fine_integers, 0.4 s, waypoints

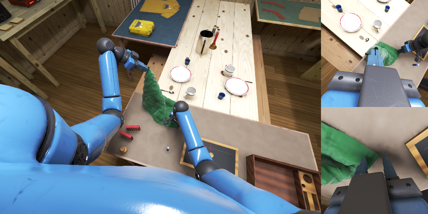R 472 31 41, 2 3 -100, -54 -84 -3, 42. L 611 268 335, 37 -60 -71, -85 -53 0, 1. Base. Camera 95 20 867, 49 15 -86, 29 -96 0
47151,3116,4107,-29822,8815,-153,4174,61139,26823,33535,22763,-12644,9398,98,0,0,0

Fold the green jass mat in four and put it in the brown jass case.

47156,3128,1328,-29813,8795,-177,4174,61161,26840,33556,22768,-12638,9405,21,0,5,0
